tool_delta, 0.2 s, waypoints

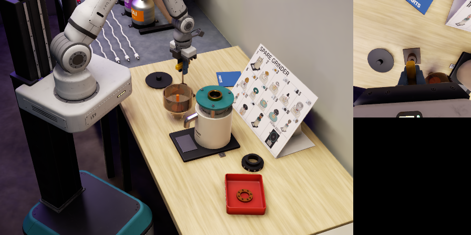R 28 1208 1735, 1 100 0, 67 0 -74, 16. Base. Camera 1343, 0 64 76, 100 0 0

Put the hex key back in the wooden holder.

R500500519500500500484 B500500500
